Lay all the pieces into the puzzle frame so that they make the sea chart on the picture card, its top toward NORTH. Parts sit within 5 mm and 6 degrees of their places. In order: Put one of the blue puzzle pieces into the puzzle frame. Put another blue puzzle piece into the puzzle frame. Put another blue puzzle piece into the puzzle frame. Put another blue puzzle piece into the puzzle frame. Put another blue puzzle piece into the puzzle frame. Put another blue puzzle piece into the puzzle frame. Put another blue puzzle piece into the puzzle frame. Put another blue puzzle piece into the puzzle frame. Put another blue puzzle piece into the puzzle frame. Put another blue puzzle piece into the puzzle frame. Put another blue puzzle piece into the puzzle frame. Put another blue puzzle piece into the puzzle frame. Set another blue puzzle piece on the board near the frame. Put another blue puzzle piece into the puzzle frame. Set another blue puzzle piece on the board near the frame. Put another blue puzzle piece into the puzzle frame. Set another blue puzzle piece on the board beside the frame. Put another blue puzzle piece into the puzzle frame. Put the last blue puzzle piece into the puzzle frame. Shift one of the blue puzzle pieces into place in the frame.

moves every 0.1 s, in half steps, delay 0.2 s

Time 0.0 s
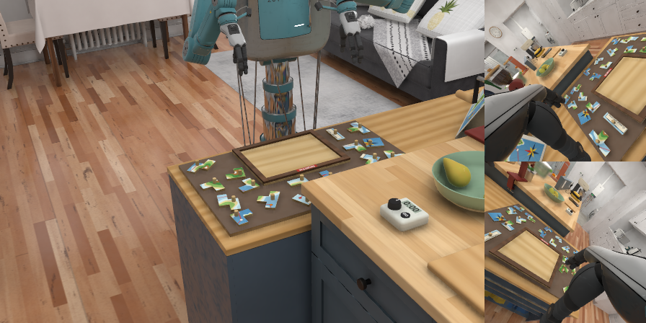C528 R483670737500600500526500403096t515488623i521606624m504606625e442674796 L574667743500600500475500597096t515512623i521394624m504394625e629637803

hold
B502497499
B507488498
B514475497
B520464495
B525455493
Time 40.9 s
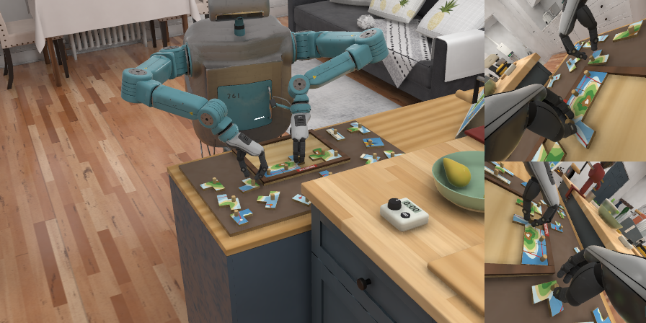C528 R490724649500600500595500470018t515530624i524563626m506563625e405664690 L527728680500600501497499600010t515467625i524442625m506442625e591658732

Lt500505500i500497500
hold
L500492500
L500482500t500501500i500498500
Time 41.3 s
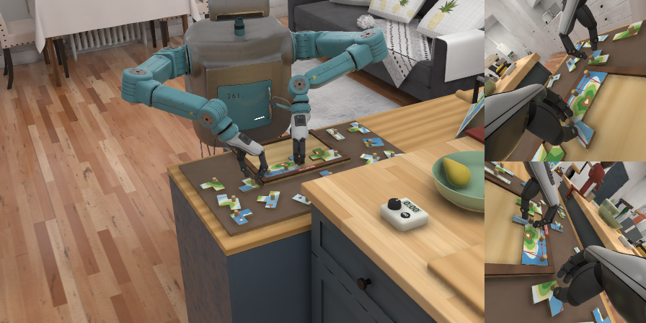C528 R490724649500600500595500470018t515530624i524563626m506563625e405664690 L526728680500600501497499600019t515472624i524438625m506437625e591658731

L500470500t500498500i500499500
L500468498t500495499i500502499m500502499
L501474482500498498500t500498500i500499500m500501500e492478499
L503482460500492500500t500497500i500501500m500501500
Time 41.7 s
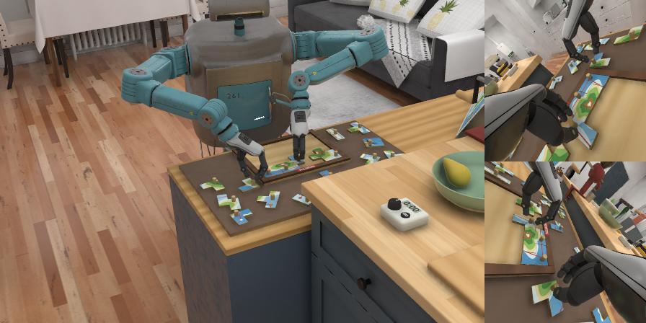C528 R490724649500600500595500470018t515530624i524563626m506563625e405664690 L526724680500600501496499600021t515472624i524436625m506437625e591656732

L504490424500484500500t500498500
L504498394500478500500
L503500380500474500500t500501500m500499500e436512451
L504500378498472500500e426514450
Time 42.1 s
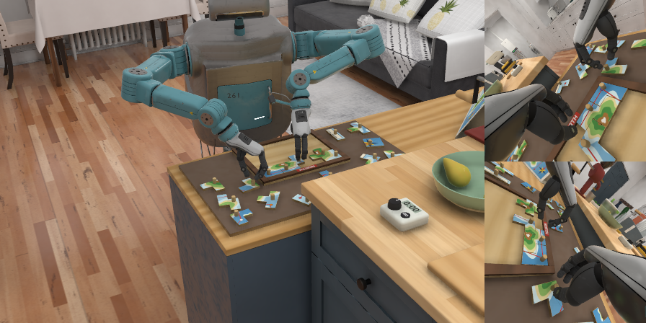C528 R490724649500600500595500470018t515530624i524563626m506563625e405664690 L527721669500600501489499599017t515469624i524437625m506438625e587654730

L506500376498474500500e420522452
L506500378498474500500m500499500e411530455
L505500388496476500500e405534458
L504500402496480500500e401536464
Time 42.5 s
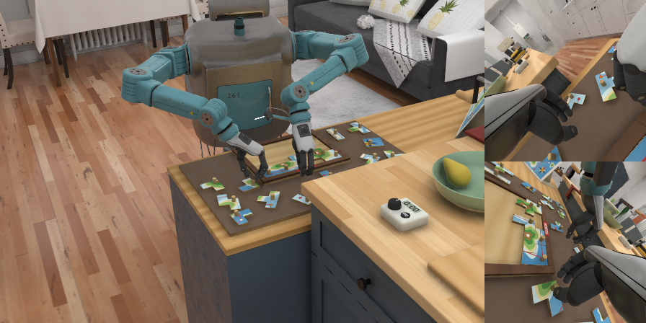C528 R490724649500600500595500470018t515530624i524563626m506563625e405664690 L528721643500600502470498595018t515470624i524437625m506437625e572657720

L503508432496486500500
L501514458496490498500
L502516480
L501514492
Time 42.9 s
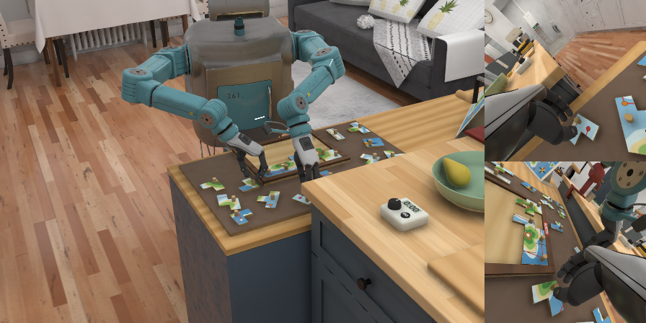C528 R490724649500600500595500470018t515530624i524563626m506563625e405664690 L528721626499600501459498591018t515470624i524437625m506437625e553664713

L500510498
L500504500500500500500
hold
hold
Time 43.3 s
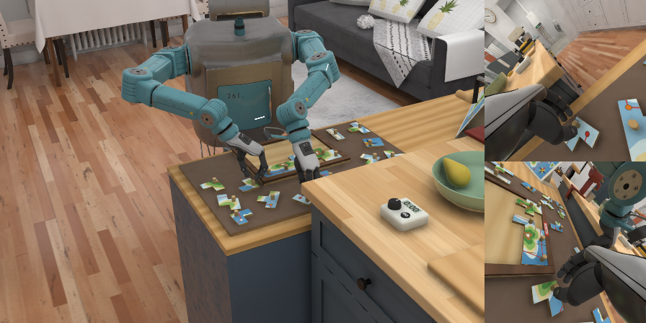C528 R490724649500600500595500470018t515530624i524563626m506563625e405664690 L528724624500600500457500590018t515470624i524437625m506437625e549667712

hold
L500488498500490500500
L500478498500482500500e478500498
L498486500500480500500e478508498
L498506500500484500500e480516500
L500514500500490500500
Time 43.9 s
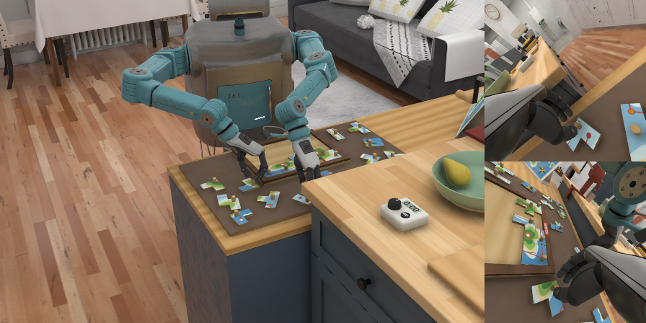C528 R490724649500600500595500470018t515530624i524563626m506563625e405664690 L528722624500600500451500587018t515470624i524437625m506437625e547667712

L500514500
hold
hold
hold
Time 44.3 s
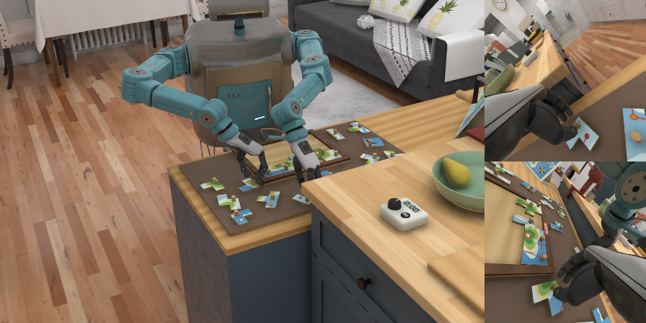C528 R490724649500600500595500470018t515530624i524563626m506563625e405664690 L528723624500600500444500583018t515470624i524437625m506437625e544670712

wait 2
L500490500500520500500e532502503
L500480500500538500500e556500506
L504488500498540500500
L500506500500532500500
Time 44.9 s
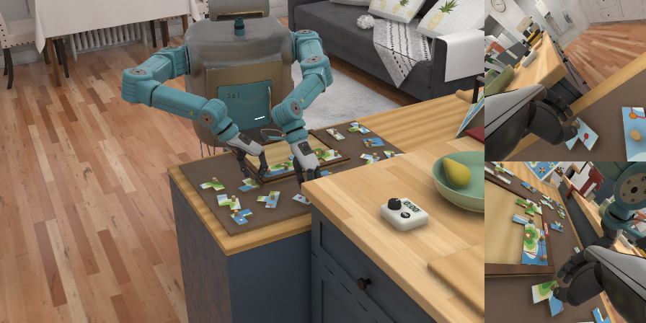C528 R490724649500600500595500470018t515530624i524563626m506563625e405664690 L528724624500600500445500584018t515470624i524437625m506437625e546670712

L500516500500518500500
L500514498
hold
L500504500
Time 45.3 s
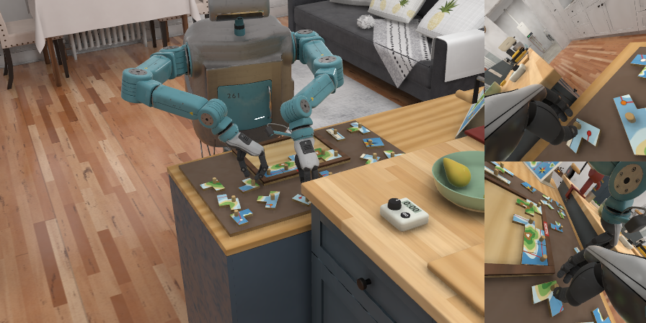C528 R490724649500600500595500470018t515530624i524563626m506563625e405664690 L528723624500600500469500595018t515470624i524437625m506437625e554671713

hold
hold
hold
L500514502
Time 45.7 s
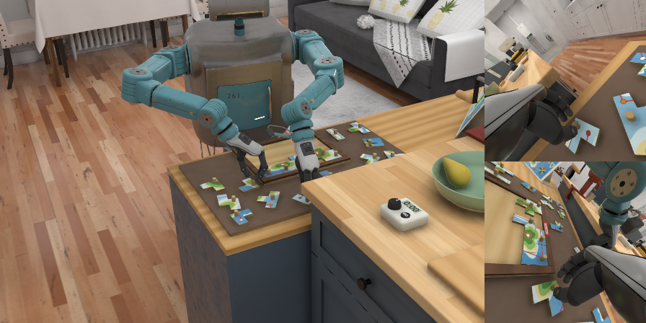C528 R490724649500600500595500470018t515530624i524563626m506563625e405664690 L528724623500600500469500595018t515470624i524437625m506437625e554672713

L500528502
L500532500
L500524500t500498500i500501500m500502500
L500512500t500496500i500504500m500504500
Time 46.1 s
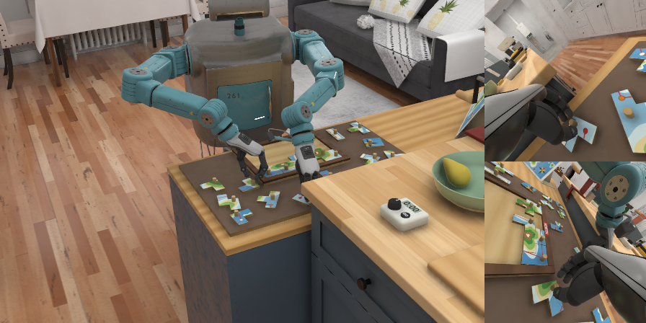C528 R490724649500600500595500470018t515530624i524563626m506563625e405664690 L529728624500600500469500595018t515470624i524437625m506437625e554673713

L500506500m500504500
Lt500496500i500504500m500505500
Lt500496500i500504500m500505500
Lt500496500i500504500m500505500
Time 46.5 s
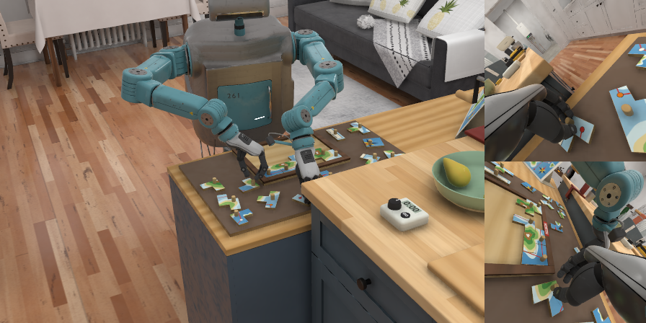C528 R490724649500600500595500470018t515530624i524563626m506563625e405664690 L528730624500600500469500595012t515467624i524440625m506440625e554675713

Lt500496500i500504500m501500500
Lt500495500i500499500m500499500
Lt500498499i499501499m500502499
Lt500497498m499504498
L500500500t500497499i499504500m500505499
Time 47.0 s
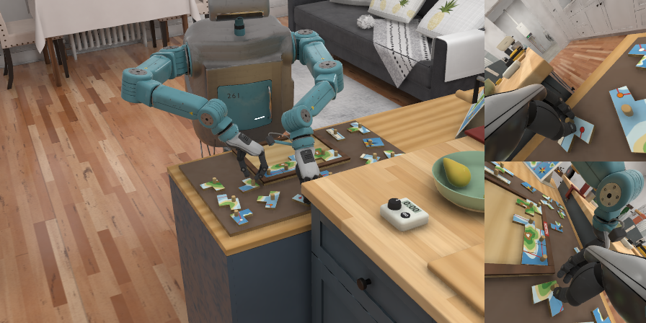C528 R490724649500600500595500470018t515530624i524563626m506563625e405664690 L528730624500600500469500595006t515464625i524443626m507442626e554675713

L500492500i500503500
L500482500
L500468500
L500460502500502500500
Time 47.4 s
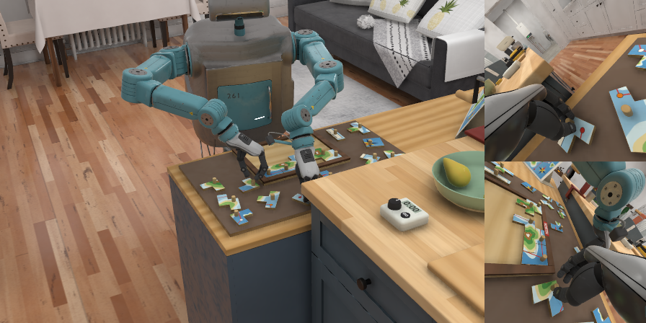C528 R490724649500600500595500470018t515530624i524563626m506563625e405664690 L528729624500600500469500595005t515464625i524444626m507444626e554675713

L501458510500512500500
L504464522502526500500
L509476545502548500500e586484525
L509488563500568502500e607492539
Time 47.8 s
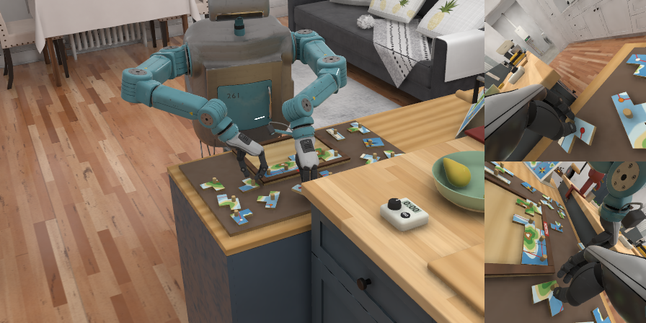C528 R490724649500600500595500470018t515530624i524563626m506563625e405664690 L529721625500600500475500597005t515464625i524445626m507445626e557671713

L510498573500578502500
L510500575502580500500
L508502575502580500500
L508500575502582502500
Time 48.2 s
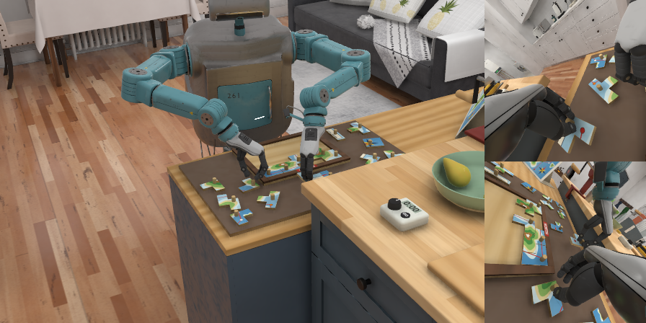C528 R490724649500600500595500470018t515530624i524563626m506563625e405664690 L531719638500600499522500597005t515464625i524445626m507445626e576670720

L510500575502582502500
L510500573502580500500
L510502573502580500500e523516520
L510502575502582500500e517514515
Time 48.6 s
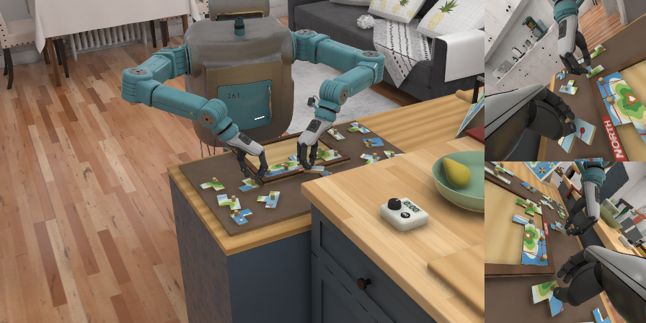C528 R490724649500600500595500470018t515530624i524563626m506563625e405664690 L533719654500600500572500569005t515464625i524445626m507445626e589674728

L508500575502582502500t501495499e509512509
L508502575502582502500
L508502573502580500500
L510502573502580500500
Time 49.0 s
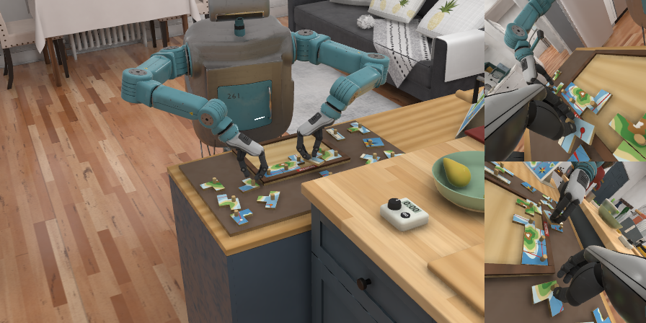C528 R490724649500600500595500470018t515530624i524563626m506563625e405665690 L535719669500600499598500518005t515464625i524444626m507445626e593677732

L508502575502582500500
L508500575502582498500e492498493
L508500575502580498500e494494494
L508500575502580498500e494498496
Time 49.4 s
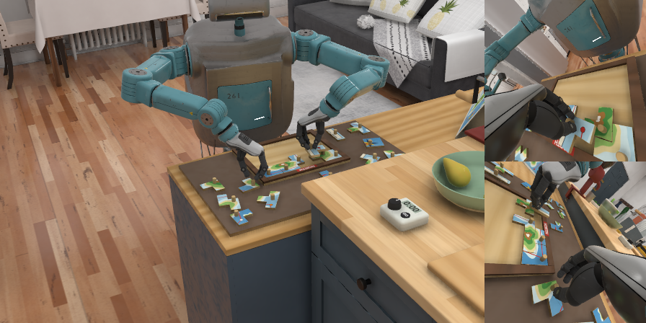C528 R490724649500600500595500470018t515530624i524563626m506563625e405664690 L537719683500600499595500468005t516464625i524444626m507445626e593680732

L510502575502582500500e494500496
L508500573502582500500e498480496
L508500573502580498500e500454496
L510500573502580498500e500446498
